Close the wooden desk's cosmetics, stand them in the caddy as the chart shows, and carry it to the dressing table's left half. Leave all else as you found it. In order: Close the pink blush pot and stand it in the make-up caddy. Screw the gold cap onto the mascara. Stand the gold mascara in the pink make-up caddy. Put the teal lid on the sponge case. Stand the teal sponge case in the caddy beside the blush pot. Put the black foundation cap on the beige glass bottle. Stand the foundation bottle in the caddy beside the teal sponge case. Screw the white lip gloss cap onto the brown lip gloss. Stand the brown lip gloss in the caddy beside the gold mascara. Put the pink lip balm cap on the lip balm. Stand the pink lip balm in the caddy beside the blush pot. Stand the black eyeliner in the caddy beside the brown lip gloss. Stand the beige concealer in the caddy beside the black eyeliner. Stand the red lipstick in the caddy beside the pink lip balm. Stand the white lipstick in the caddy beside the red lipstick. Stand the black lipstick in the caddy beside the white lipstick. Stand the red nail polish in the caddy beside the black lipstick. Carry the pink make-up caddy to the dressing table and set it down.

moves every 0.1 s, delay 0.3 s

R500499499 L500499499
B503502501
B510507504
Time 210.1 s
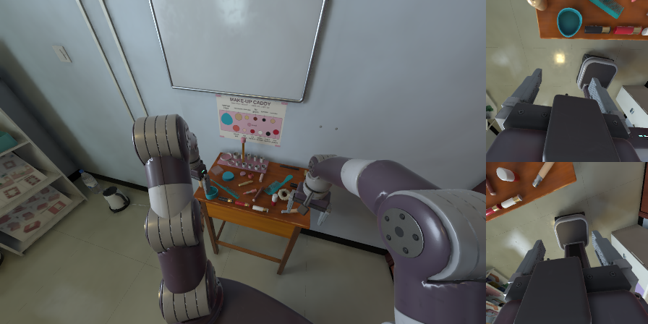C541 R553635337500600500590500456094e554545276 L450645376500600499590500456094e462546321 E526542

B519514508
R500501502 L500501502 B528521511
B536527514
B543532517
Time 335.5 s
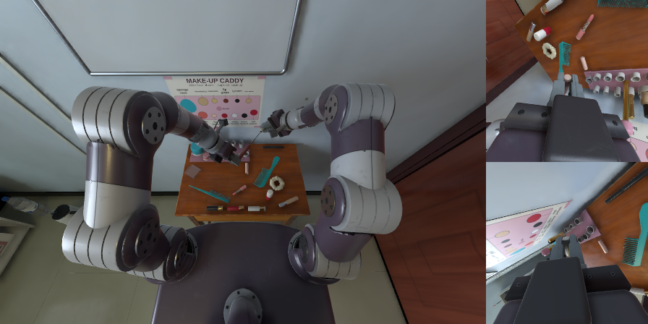C557 R521642391446571545561570464013e550553315 L493647347549587506425538555014e457544298 E500557

hold
hold
hold
R495500491
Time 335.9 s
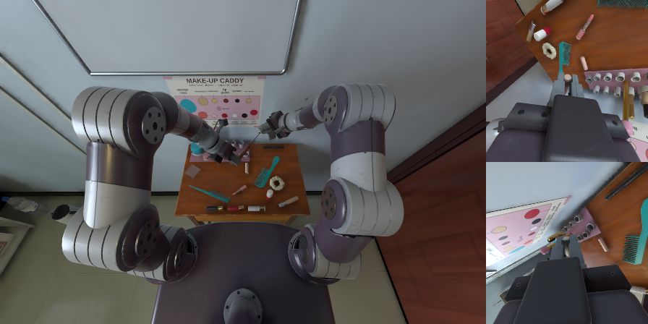C557 R520642389446571545561570464013e549552314 L493647347549587506425538555014e458544298 E500557

R490500483
R487500480
R486501480
R487501481
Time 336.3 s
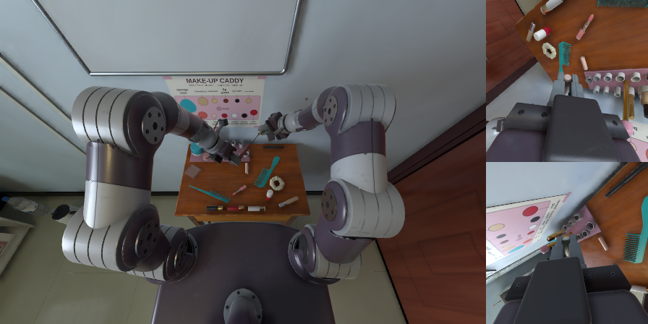C557 R517643386446571546561570464013e548552312 L493647347549587506425538555014e457544298 E500557

R488501482
R490501484
R492501488
R496500493
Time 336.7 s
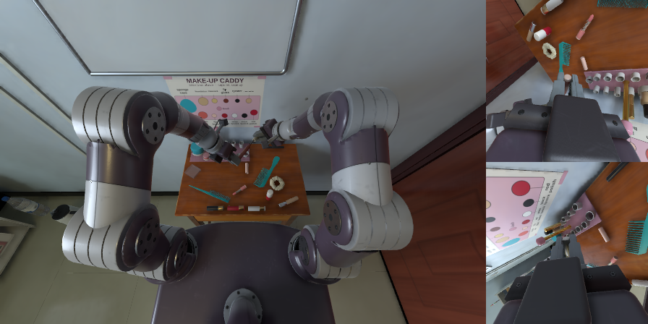C557 R512643378446571546561570464013e545550307 L493647347549587506425538555014e458544298 E500557

hold
hold
hold
hold
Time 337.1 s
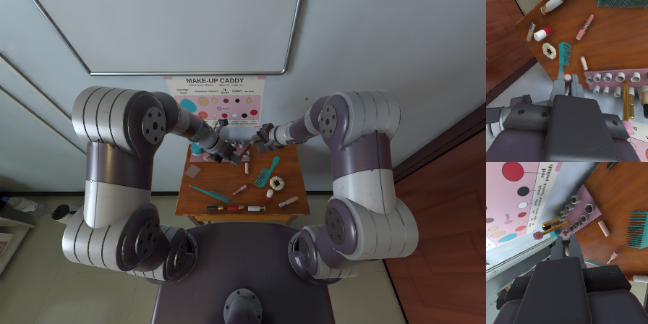C557 R510644375445571545561570464013e544549305 L493647347549587506425538555014e458544298 E500557

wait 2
R499498498500501500500
R498497498
R497498496
R496499494
R495499493
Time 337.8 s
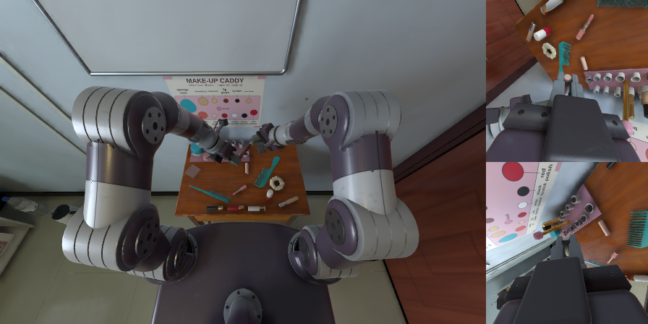C557 R510643375446571546561570463013e544549305 L493647347549587506425538555014e458544298 E500557

R496499493
R498500495
hold
hold
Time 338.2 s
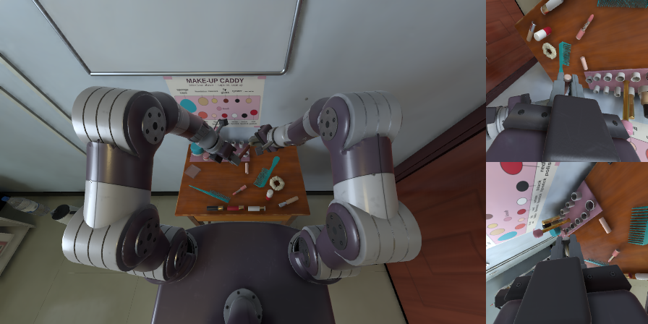C557 R508643373446571546561570463013e544549303 L493647347549587506425538555014e458544298 E500557

R499499498500500500510
R499499498500500500509
hold
hold
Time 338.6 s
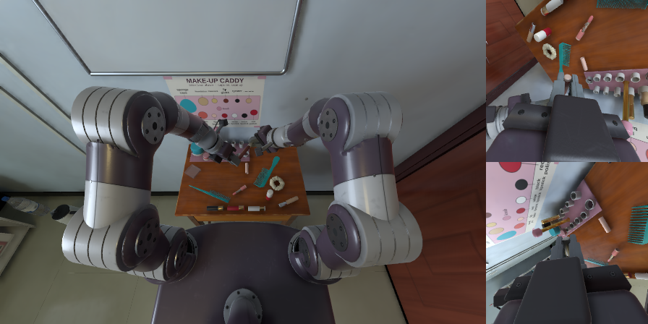C557 R508644372446571546561570463023e543549303 L492647347549587506425538555014e457544298 E500557

R501498498
R507488491501499500500
R510478484502495499503 L497501499501501499500
R498480482507484496500 L484507498508510494500
R481487483512473493503 L470514497516521488500
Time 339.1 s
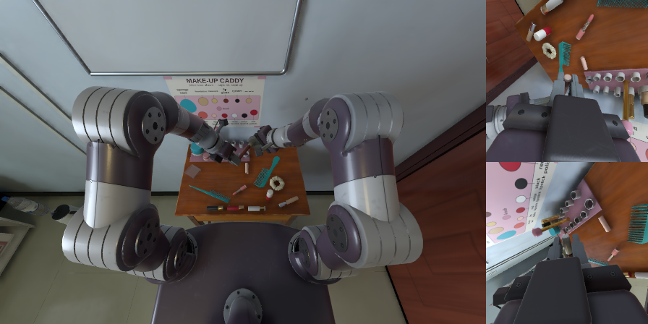C557 R509642370446570546561570464022e544547300 L493647347549587506425538555014e458544298 E500557

R472489483514467493500 L462517498519525486500
R471488482514466493504 L461518498520526486500
R473488480515466494500 L463518496520526486500
R474490478516465496500 L463518495520526486500
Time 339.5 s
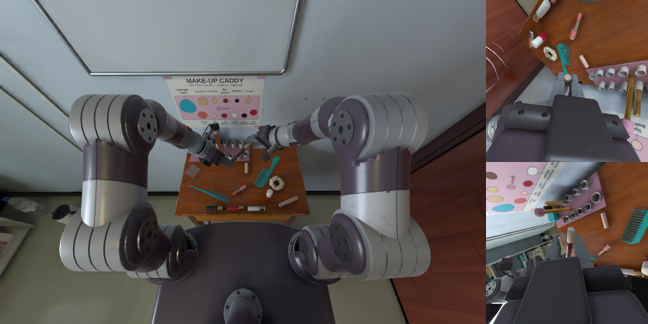C557 R505635364439569539572568492028e544544297 L484651347561579508443536574014e452548301 E500557

R476496476516465497500 L462517494520527486500
R478503475516466498500 L465516494518525487500
R480512474516466499500 L478511496511515493500
R483518475515468500503 L493504498504506498500
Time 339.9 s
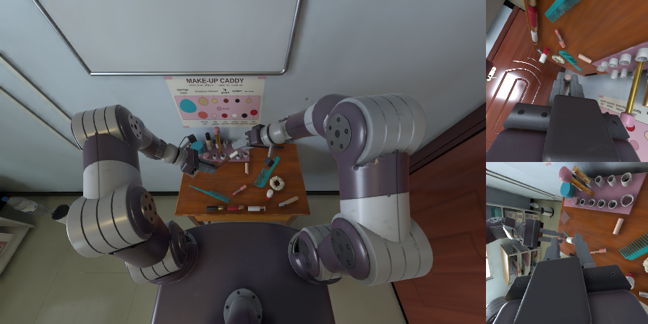C557 R493631355429568520568558545032e543544295 L468658345579561502483518597014e437561309 E500557

R491513484509480501500
R499504494
R501500498
hold
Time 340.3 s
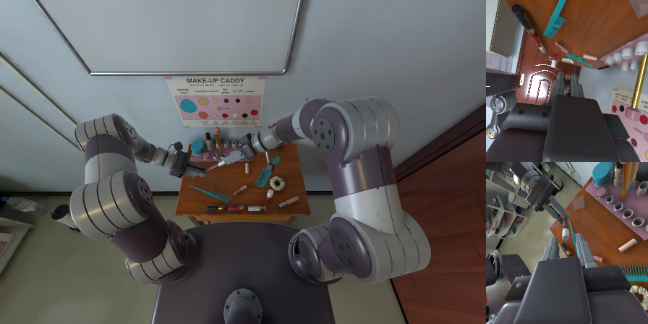C557 R485637345425567500537541583035e540549299 L460662344584553494503505600014e427572315 E500557

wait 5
R502499499 L501499499
hold
hold
hold
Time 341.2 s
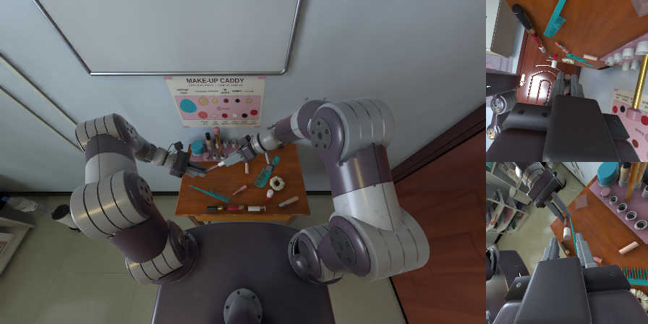C557 R485638345425566500537542583035e540549299 L460662344584554494503505600014e427572315 E500557

R494505499500500499500
R487511499500499499500
R485513499
R487511500500500500500
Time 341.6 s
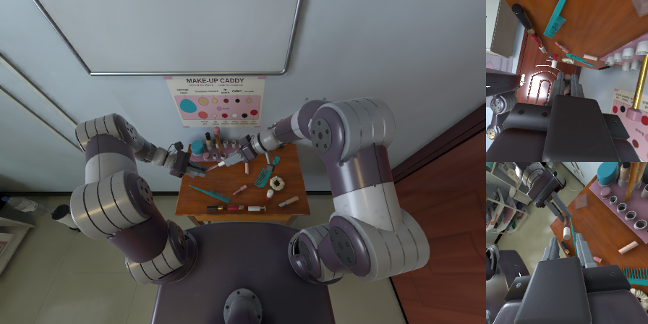C557 R484639345426567500537541583035e539549300 L460662344584554494503505600014e427572315 E500557

R493506499
hold
hold
R501500499500500500465
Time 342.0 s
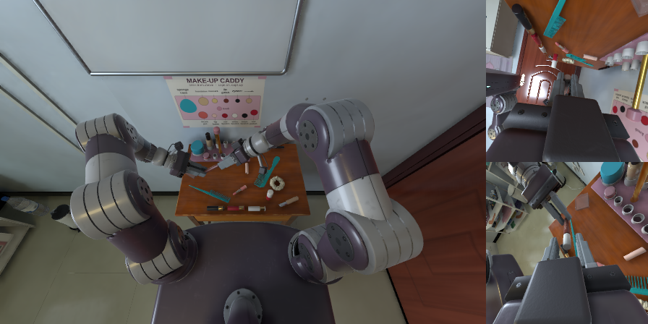C557 R479643345426567499536542583035e536552303 L460662344584554494503505600014e427572315 E500557

R501500499
hold
hold
hold
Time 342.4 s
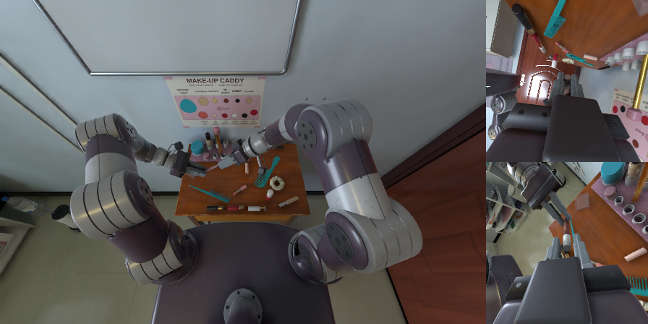C557 R479644345426567499536542583013e536553303 L460662344584554494503505600014e427572315 E500557

hold
R501499499492508500500
R501499499482517500500
R501499499474524499500
R501499500469529499500
R501499500466532499500
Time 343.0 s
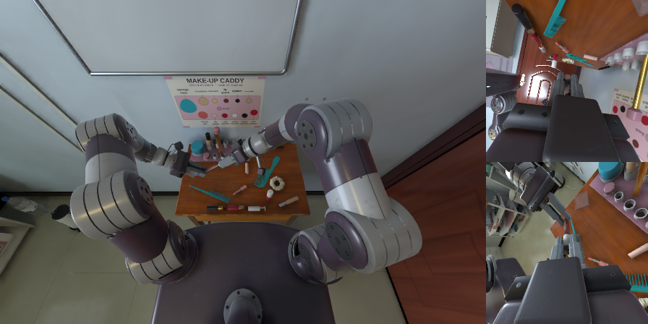C557 R479644345426567499546552572013e535552303 L460662344584554494504505600014e427572315 E500557

R501499500466532499500
R502499499466532498500
R502500499466532498500
R502500499466532498500
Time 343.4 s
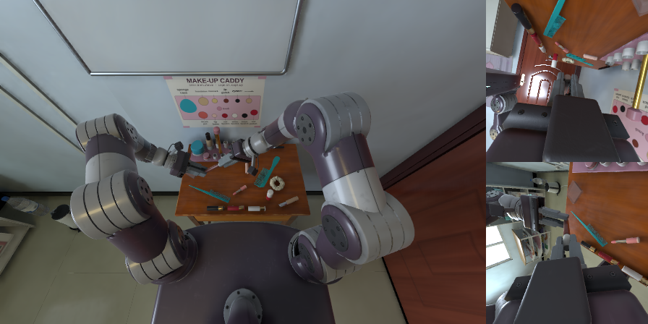C557 R479643345426567498566574513013e535551305 L460662344584553494503505600014e427572315 E500557

R502500499466532498500
R502500499466532497500
R502500499465532497500
R502500498465531498500
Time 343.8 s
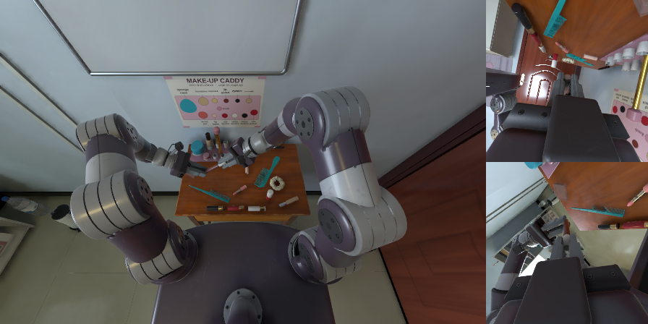C557 R479643345426567499556562445013e534549307 L460662343584553494503506600014e427572315 E500557

R502500498466531498500 L500498500
R502499498465531498500
R502499498465531499500
R502500498465531499500
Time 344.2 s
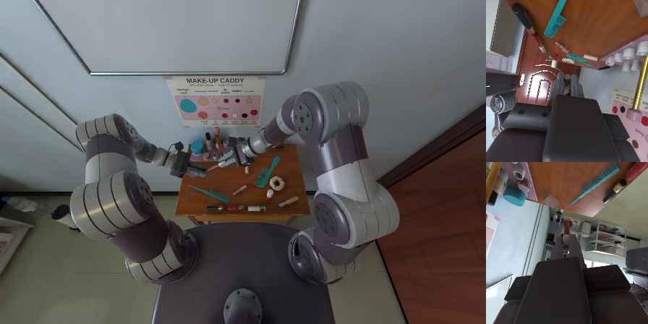C557 R479644345426568499519519404013e534548308 L461662343584554494503506600014e428572315 E500557

R502500498465531498500
R502500498465531498500
R502499497465531499500
R502499497465531499500
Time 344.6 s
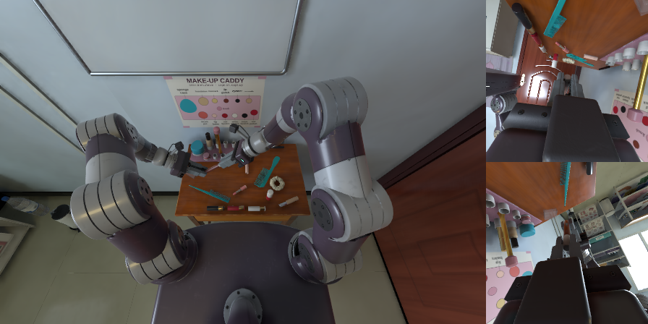C557 R479643345426568498478474406013e533547309 L461662343584554494504505600014e428572315 E500557

R502499498466531498500 L499499500
R501499498465531498500
R502499498465532499500
R502499498466532498500
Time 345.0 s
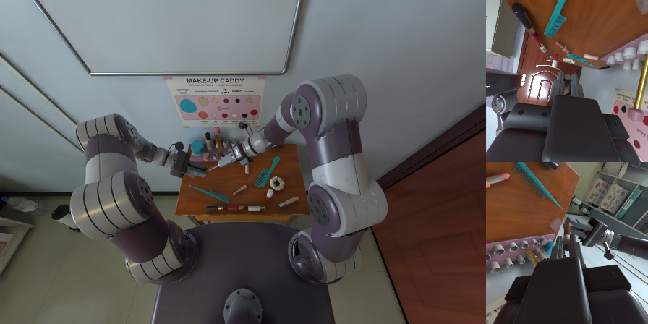C557 R479644345426567498440432458013e533547311 L461662343584553494504505600014e428572315 E500557

R502499498467530498500
R502499498471526498500
R502499498477520499510
R502499498487511499506
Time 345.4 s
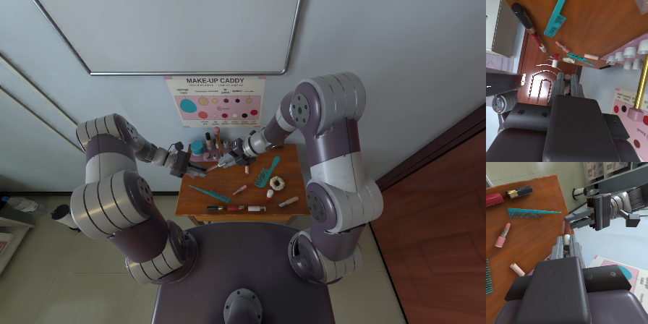C557 R478643345425567498435429527013e533547311 L461662343585553494504505600014e427572315 E500557

hold
hold
R501500499502498499500
R501500499509492500500
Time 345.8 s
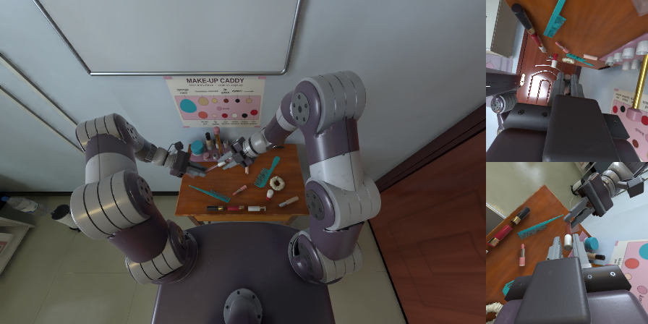C557 R479643345425566497443438554023e533546312 L460662344584554494503505600014e427572315 E500557

R501499499515486500500
R501499499512490500500
R500499499505496500500
hold
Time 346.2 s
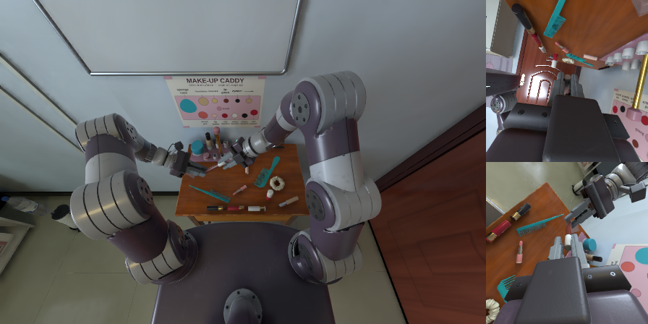C557 R479644344426567497437433539019e533546311 L460662344584554494503505600014e427572315 E500557

hold
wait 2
R501499499514487501500
R501499499529473501500e500499503
R501499499534468501500e499498503 Le502502497
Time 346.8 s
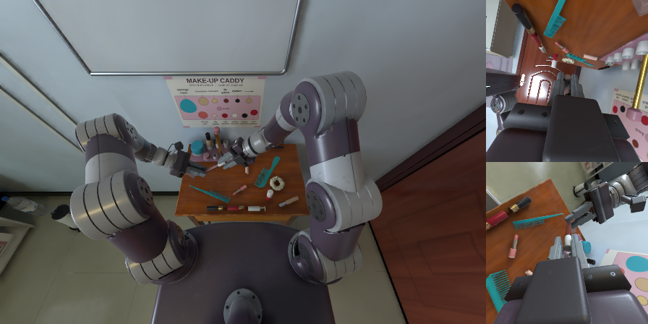C557 R479644344426567497436431534019e533546311 L460662344584554494503505600014e427572315 E500557

R501500499534468501500
R501500499535468501500
R501499499535468501500
R501499499535468501500
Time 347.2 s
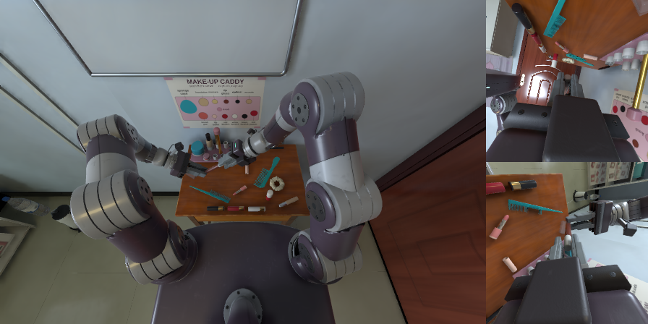C557 R479644345426568497433427488019e533547312 L460663344584554494503505600014e428573314 E500557

R501499499534469501500
R501499499534469501500
R501499499534469501500
R501499499529473501500
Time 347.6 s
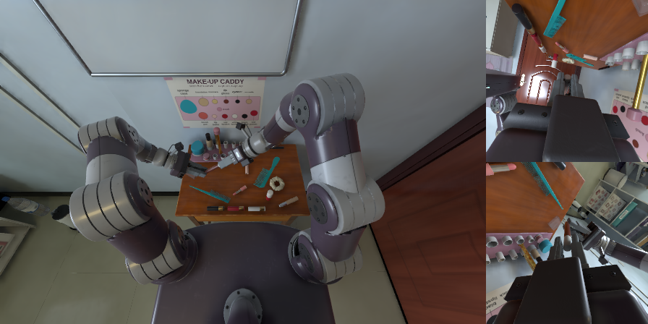C557 R479645345427568497461454420019e533547311 L460663344584554494503505600014e428574314 E500557

R501499499522479500500
R501500499512488500500
hold
hold
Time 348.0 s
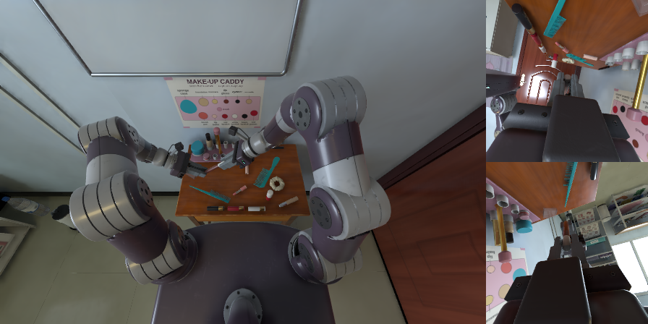C557 R479644345427568498500497400019e533548310 L460663344584554494503505600014e428574314 E500557

R500499499500501500481
hold
hold
hold
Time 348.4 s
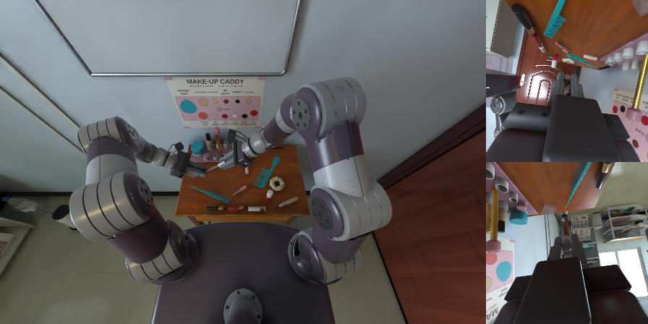C557 R479645345427568498507504400019e533548310 L460663344584554494503505600014e428574314 E500557

R501499498498501500500
R501499498491507500500
R501499498482515500500
R501499498474523500500
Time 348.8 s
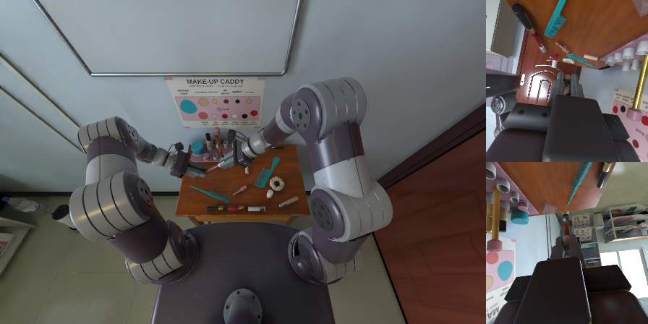C557 R479645345427569499506504400013e533547309 L460663343584554494504505600014e428574314 E500557

R501499498468529500500
R501499499466531499500
R501499499465531499500
R501499499465532499500
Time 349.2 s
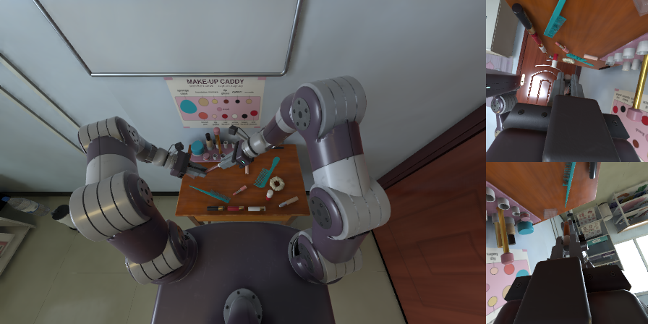C557 R479645345427568498479474406013e533547310 L460663343584554494504505600014e428574314 E500557

R501499499466532499500
R501499499466532499500
R501499499465532499500
R502499499466532498500
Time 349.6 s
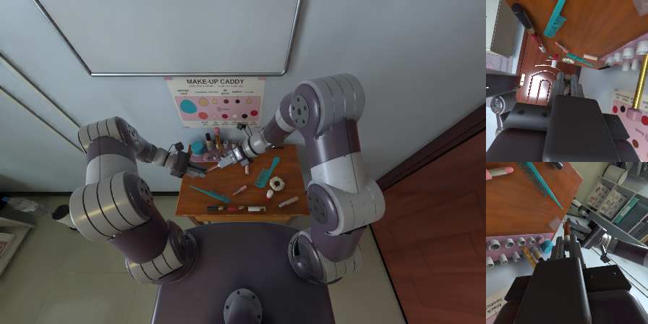C557 R479644345426568497442435451013e533547311 L460663344584553494503505600014e428574314 E500557

R502500499467531498500
R501500500471527499500
R501499500477521499500
R501499499487512499500
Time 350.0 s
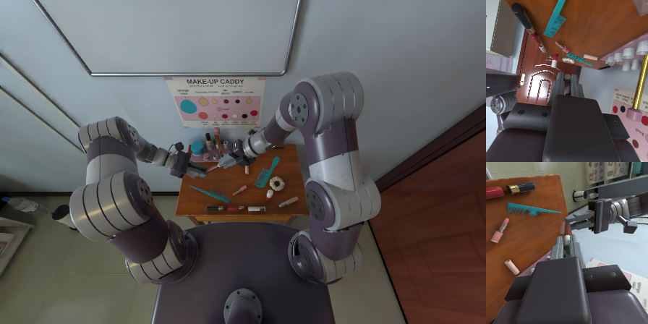C557 R479644344426567497433426510013e533547312 L460663344584553494504506600014e428574314 E500557

hold
R502499499500501499500
hold
hold
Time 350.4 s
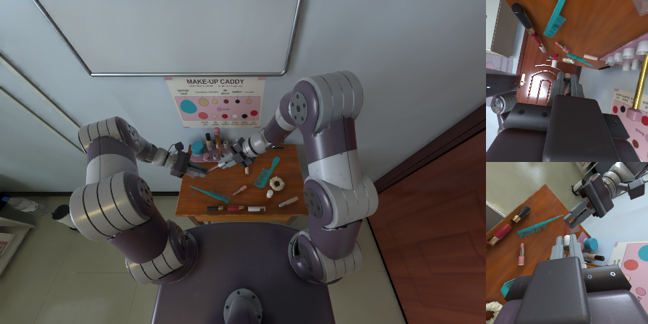C557 R479644345425567497442438552013e533547313 L460663344584554494504506600014e428574314 E500557

R501499499500501499510
R501499499500501499509
hold
hold
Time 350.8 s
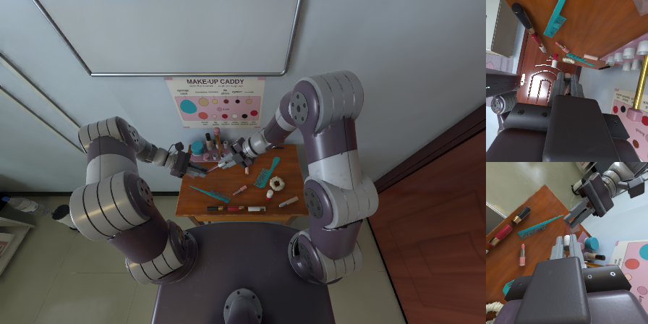C557 R479644345426567497442438553023e533547312 L460663344584553494504505600014e428574314 E500557

R503498499
R513489500502498500500
R523480501506494499500 L504499501500500499500
R520485502516486497500 L518498508497499495500
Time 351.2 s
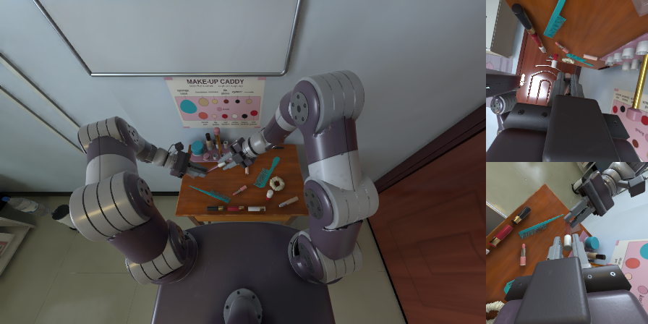C557 R479644345426567498442438553022e533546312 L460663344584554494503505600014e428574314 E500557

R512496504526477495503 L532498516494497490500
R508502507530472493500 L539499520492497488500
R507503507531470492500 L539499521492497487500
R507503506531470492500 L539498521492496486500
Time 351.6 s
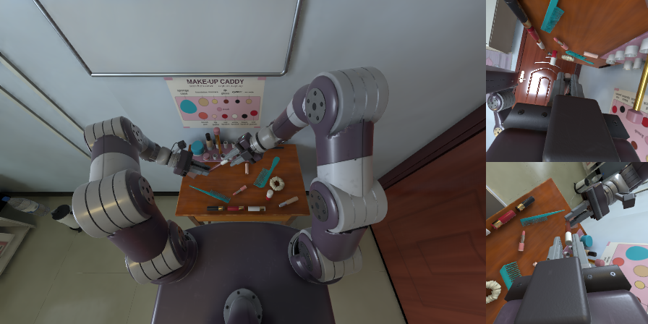C557 R486639346429571499431432525025e537542308 L467663348588547493502510599014e430577318 E500557

R507502505530470492503 L540498520492496486500
R507502505529469492500 L540498520492496487500
R506502506528468491500 L536498520493496488500
R507502507528468490500 L522498512496497492500
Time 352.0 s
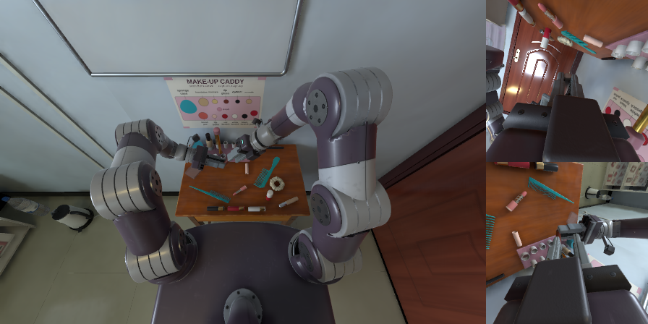C557 R489641349437577503426441469028e537542306 L482663356595531492502521598014e435585324 E500557

R507502507527468490503 L508499504
R506502506526468490500
R506502506526467489500
R507502506525467488500
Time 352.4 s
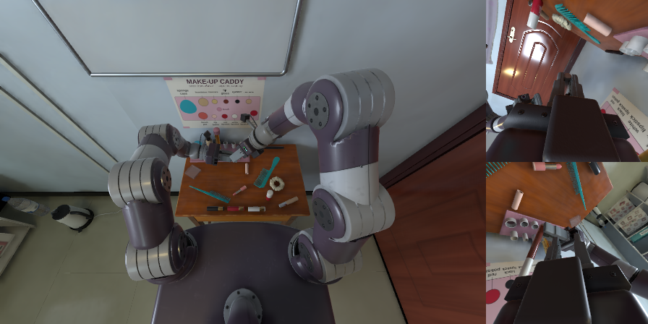C557 R492642352445583509448474419031e536541304 L493662363598517494501529596014e442594330 E500557

R507501507525467488503
R507502506524466488500
R506502506523466487500
R506501507523466486500
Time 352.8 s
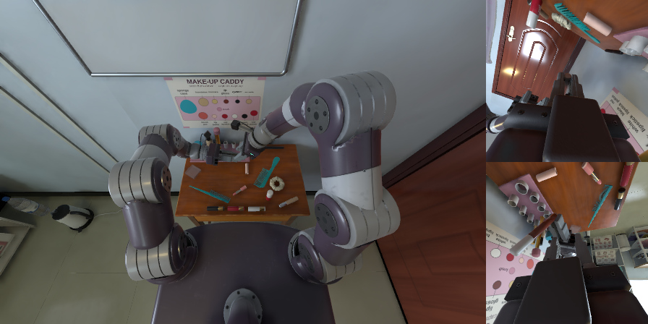C557 R494643355453587517493516401034e536541302 L493663363598517494501528596014e442594330 E500557

R506501507523466485500
R507501506522466484500
R507501506522466483500
R507501507521467483500
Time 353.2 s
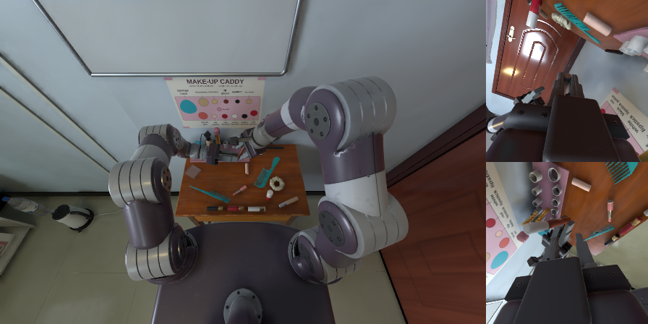C557 R497644359460588526547544423034e535542300 L493663363598517494501528596014e442594330 E500557

R506501507519469484500
R504501503512480490500
R501500500
hold
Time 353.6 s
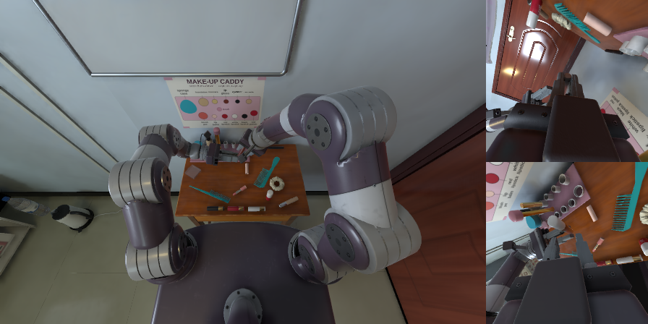C557 R500645363466587537588543479034e536545297 L493663363598517494501528596014e442594330 E500557

hold
hold
hold
hold
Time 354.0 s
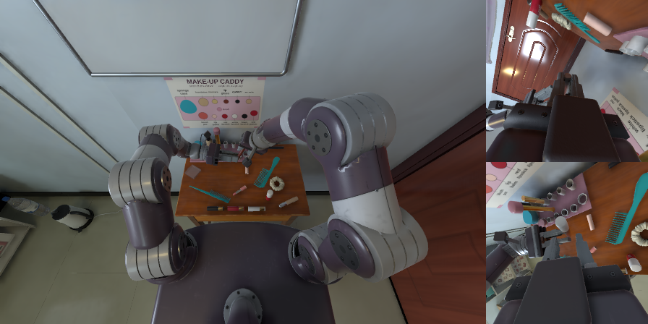C557 R500645363467586538590541486034e536545296 L493663363598517494501529596014e442594330 E500557

R499505504
R497512508500500499500
R496515509
R496514506 L500499499
R498507502
R500501500
